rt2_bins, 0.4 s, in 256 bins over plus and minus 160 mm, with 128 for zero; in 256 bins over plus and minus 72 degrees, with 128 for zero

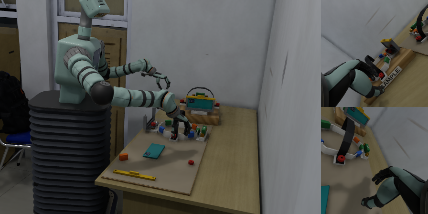R 551 -295 109, 0 1 -100, 89 45 0, 49, tips 13 8 105, 18 69 106, 3 70 105. L 480 358 154, 30 -5 -95, -94 16 -31, 26, tips 13 -20 104, 18 -58 105, 3 -59 106. Base. Camera 430 -1714 685, 2 95 -30, 100 0 6

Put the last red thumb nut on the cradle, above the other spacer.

0 157 67 118 128 128 103 99 128 128 128 128 128 128 128 128 128 128 128 128 128 128 128 172 128 128 128 128 128 128 128 128 128 128 128 128
